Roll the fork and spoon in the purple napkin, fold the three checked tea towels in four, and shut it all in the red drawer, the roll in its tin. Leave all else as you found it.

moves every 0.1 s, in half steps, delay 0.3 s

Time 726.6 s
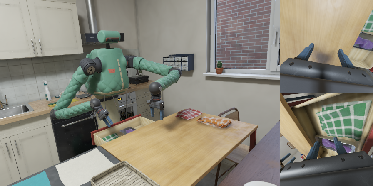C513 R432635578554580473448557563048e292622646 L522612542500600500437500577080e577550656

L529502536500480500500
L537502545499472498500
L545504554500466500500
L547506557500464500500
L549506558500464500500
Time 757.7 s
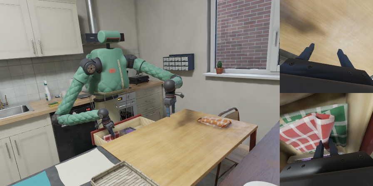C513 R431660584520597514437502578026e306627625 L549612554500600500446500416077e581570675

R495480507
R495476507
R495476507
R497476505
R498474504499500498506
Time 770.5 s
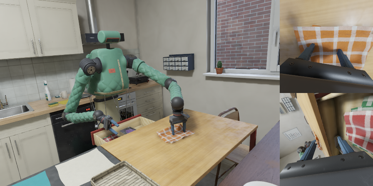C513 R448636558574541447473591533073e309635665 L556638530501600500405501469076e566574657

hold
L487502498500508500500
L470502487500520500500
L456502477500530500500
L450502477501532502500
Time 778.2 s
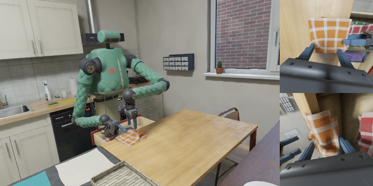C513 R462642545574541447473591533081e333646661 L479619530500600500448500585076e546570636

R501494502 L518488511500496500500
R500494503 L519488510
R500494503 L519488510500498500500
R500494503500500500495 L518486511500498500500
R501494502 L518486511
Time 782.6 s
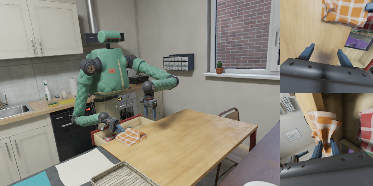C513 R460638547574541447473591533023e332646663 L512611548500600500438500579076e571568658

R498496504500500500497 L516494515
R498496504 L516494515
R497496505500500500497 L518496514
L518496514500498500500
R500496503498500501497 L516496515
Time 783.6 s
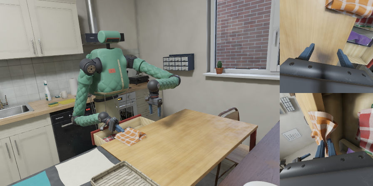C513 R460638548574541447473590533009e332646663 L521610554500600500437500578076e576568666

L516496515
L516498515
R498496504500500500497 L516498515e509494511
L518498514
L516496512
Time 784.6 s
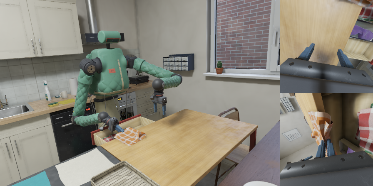C513 R459637548574541447473590533008e331646663 L530610560500600500437500578076e582567674

L507496508
hold
hold
hold
R498496507
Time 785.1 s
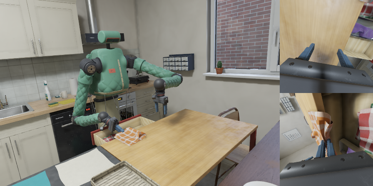C513 R459637548574541447473590533008e331646663 L532610562500600500437500578076e584567677

R497496508
R495494510501500502500
R494494511503500503500e496498490
R492494515504498505500e495496491
R489494518507498505500e496498495
R481494524511500509500e499500498
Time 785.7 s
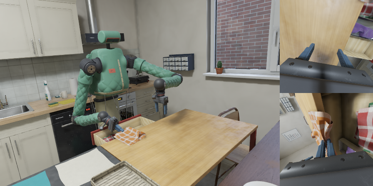C513 R459637549574542447473590534008e331646664 L532610562500600500437500578076e584567677

R475494532515500514500e496500495
R473494537518500514500e496498493
R474496534518500514500e495498488
R474502531519500515500e498500483
R477510528520500517500e501502477
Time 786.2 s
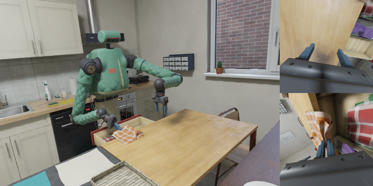C513 R454636556570553452465584542008e328644665 L532610562500600500437500578076e584567677

R478514527521500518500e502502475
R478514527520500517500
R477512528520500517500
R477514528521500518500
R479516524521500518500
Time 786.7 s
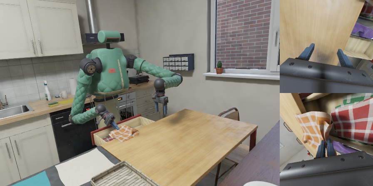C513 R448639563561570463454569556008e326643663 L532610562500600500437500578076e584567677

R482520521521498518500
R484520522521498518500
R483518523521500518500
R483518523521500518500e508502461
R483520523523500520500e494494441
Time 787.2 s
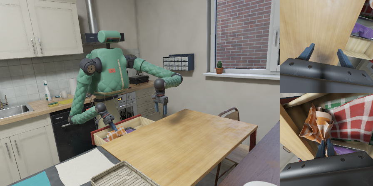C513 R442644569549585479444549568008e326643658 L532610562500600500437500578076e584567677

R482524521526500520500e482484422
R483526523527500522500e479480415
R483522520524500521500e480478416
R486518518520500517500e482478425
R491514514516500512500e488480441
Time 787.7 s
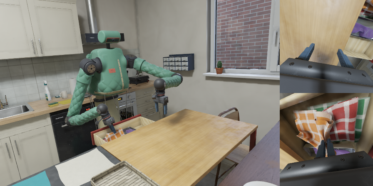C513 R437650575533594498438523575007e323642647 L532610562500600500437500578076e584567677

R494508511511500509500e496486456
R497502508507500505500e502494472
hold
hold
hold
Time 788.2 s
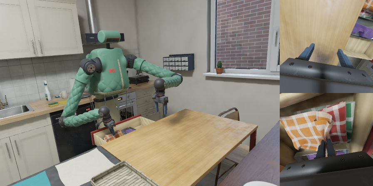C513 R435655578521597512437504578007e317636631 L532610562500600500437500578076e584567677

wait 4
R500500503e500494484
R498500504e492488475
R497502505e488484471
R495502507e486484472
R495504507501500502500e488484474
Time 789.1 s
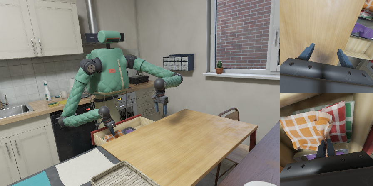C513 R435655578520597514437502577007e316635629 L532610562500600500437500578076e584567677

R494504508e488484474
R494504508e486482475
R495506510500498500505e486484478
R494504511e491490487
R492500512500500500511e495498497
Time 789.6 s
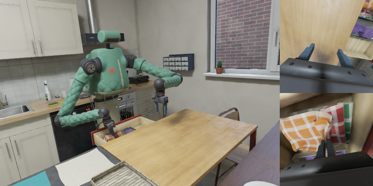C513 R433657579520597514437502578007e310630624 L532610562500600500437500578076e584567677

R491498514
R491498514500500500512
R492498512
R492496512
R491490511
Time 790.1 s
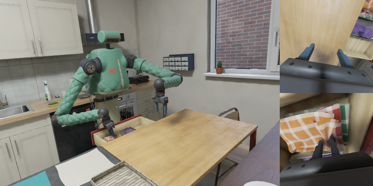C513 R432658582520597514436502577024e306627622 L532610562500600500437500578076e584567677

R492482509
R497476508
R497474508
R497476508
R495476507499500498500
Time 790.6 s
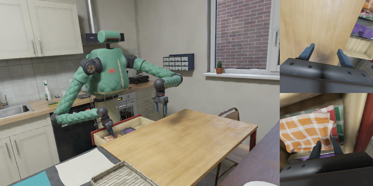C513 R429657584520597514436502577036e304625624 L532610562500600500437500578076e584567677

R497474503488500489500
R497470497479500479500
R499470496475498474500
R500470494473498476500
R500470494473500476500
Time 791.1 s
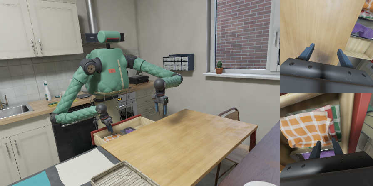C513 R428651585523597511437506577036e301624625 L532610562500600500437499578076e584567677

R499468493472500474500
R499468493473498473500
R500466494473498473500
R499466496473498476500e472484556
R499466496473500476500e475482551
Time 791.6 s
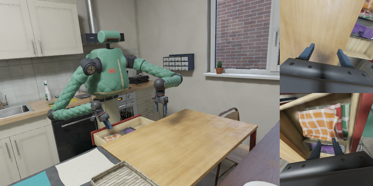C513 R428644583542590491440535572036e290619638 L532610562500600500437500578076e584567677

R499470496477500477500e480486550
R499476498481500482500e487492540
R500480500485500486500e492494528
R499486498488500489500e496496517
R500492500e500500506
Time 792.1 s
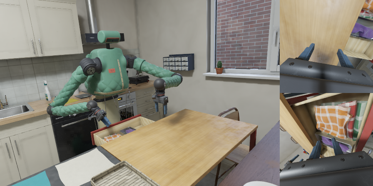C513 R428635581563572470452566558036e282613654 L532610562500600500437500578076e584567677

R500496503e505504496
Re505506493
hold
hold
R501496504496498495500
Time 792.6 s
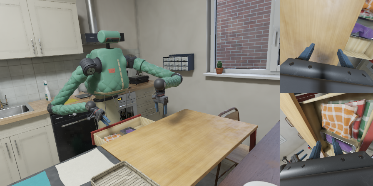C513 R428632581568564465458574552036e280611660 L532610562500600500437500578076e584567677

R500494506492498491500
R500494506488498489500
R498492507487498488497e506504540
R498492507483496483500e510508557
R497490508480496480500e510504566
R497490508479498479500e505496554
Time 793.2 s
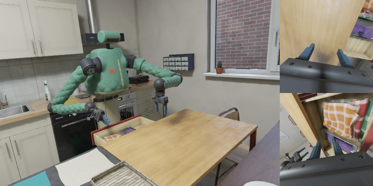C513 R428631581572558462461579547036e279610664 L532610562500600500437500578076e584567677

R495490512477498477500e497488542
R490490525481498482500e492482542
R482492540485498486497e484470546
R480490550488498489497
R478492551488498489500
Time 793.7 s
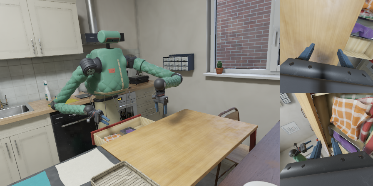C513 R427629583582537456475592531033e279608680 L532610562500600500437500578076e584567677

R478492551488498489500
R480494550489498491500
R482502553493498492500
R482510558497496497500
R482514561500494500500
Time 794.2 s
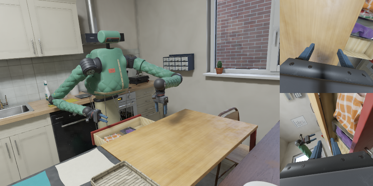C513 R422628595586523454485597519030e270595688 L532610562500600500437500578076e584567677

R482514561
R483516560500496497500
R485518561502496499497
R494528551507496505500
R503540546512498511500
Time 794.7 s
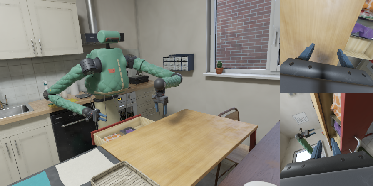C513 R417631609588519456487598516030e261581688 L532610562500600500437500578076e584567677

R507544542513498512500
R509542543513500512500
R507544542513500512500
R510542539513500512500
R520534525515498511500
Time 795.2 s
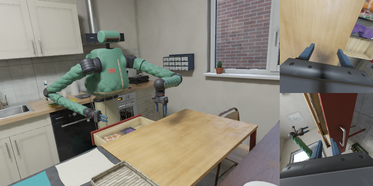C513 R416640622588527460482596523027e261578693 L532610562500600500437500578076e584567677

R529528515515500511500
R532526509513500512500
R532524509513500512500
R533524508513500512500
R533524508512500511500
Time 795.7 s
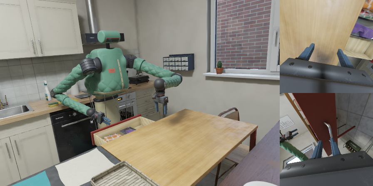C513 R419650630585539464473590534027e272586710 L532610562500600500437500578076e583567676

R528520502
R524516495
R522514492
R522512492
R519510494
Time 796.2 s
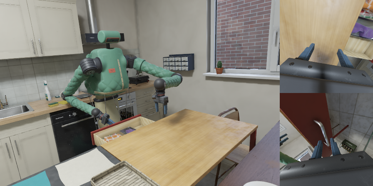C513 R428657632580551469464582544027e289598724 L532610562500600500437500578076e583567676

R516508497
R511506498e515520492
R507504499
R503500500
hold
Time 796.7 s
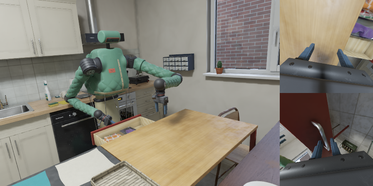C513 R435661629580552469464582544027e296605724 L532610562500600500437500578076e583567676

hold
hold
hold
R497500500
hold
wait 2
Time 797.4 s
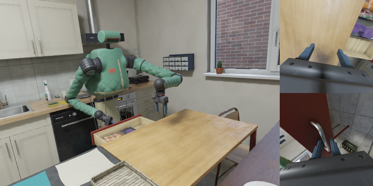C513 R436662629580552469464582544027e296606724 L532610562500600500437500578076e583567676

R501498502500500500473
hold
R498498501
R497500503
hold
hold
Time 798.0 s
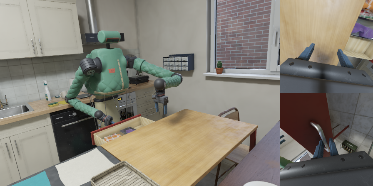C513 R436662629580552469464582544019e296606723 L532610562500600500437500578076e583567676

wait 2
R500500500
R503500495
R509500489
R515500481
R519500476
R525500470
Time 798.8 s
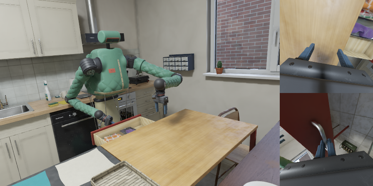C513 R436661628580552469463582543010e297607723 L532610562500600500437500578076e583567676

R528500468
R526500466
R526502466
R528502465
R526502466
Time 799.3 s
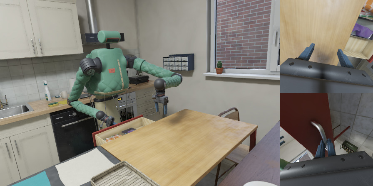C513 R441661622580552470463582544010e303614721 L532610562500600500437500578076e583567676

R526502466502502499500
R526502466
R528502465
R528502465
R528502465
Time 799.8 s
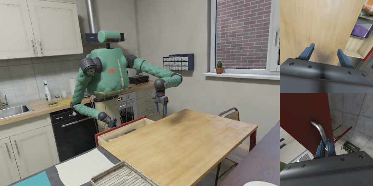C513 R448661614580552470463582544010e312623716 L532610562500600500437500578076e583567676

R528502465
R526502466
R526502466
R526502466
R526502466
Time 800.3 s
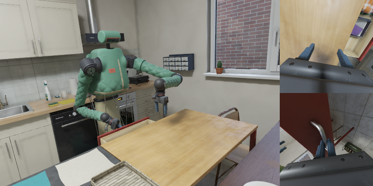C513 R455661606580552470463582544010e322631710 L532610562500600500437500578076e583567676

R526502466
R528502465
R528502465
R528502465
R526502466
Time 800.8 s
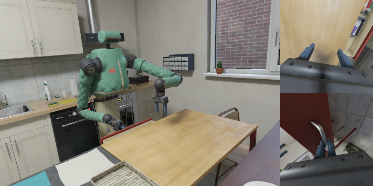C513 R463661597580552470463582544010e331638704 L532610562500600500437500578076e584567676

R526502466500502500500
R526502466
R527502463
R527502463
R526502466
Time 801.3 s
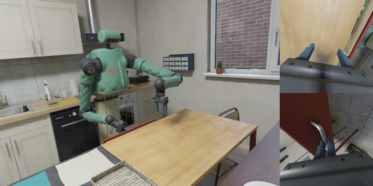C513 R469661589580552470463582544010e340643696 L532610562500600500437500578076e584567676

R526502466
R523502469
R520502472
R516502478
R511502482
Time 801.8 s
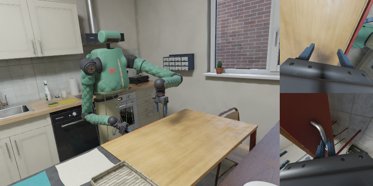C513 R477661580580552470463582544010e349648689 L532610562500600500437500578076e584567677

R505502488
hold
R500502494
hold
hold
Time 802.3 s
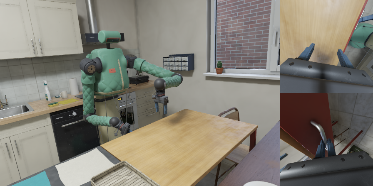C513 R481661575580552470463582544010e353650684 L532610562500600500437500578076e584567677

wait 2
R500502494
R503502492
R503502492
R503502492
R503502492
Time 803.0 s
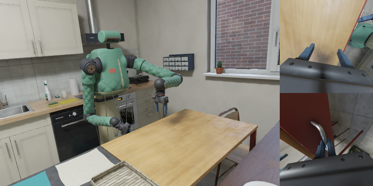C513 R481661574580552470463582544010e354650684 L532610562500600500437500578076e584567677

R503502492
R503502492
R503502492
R502502490
R502502490
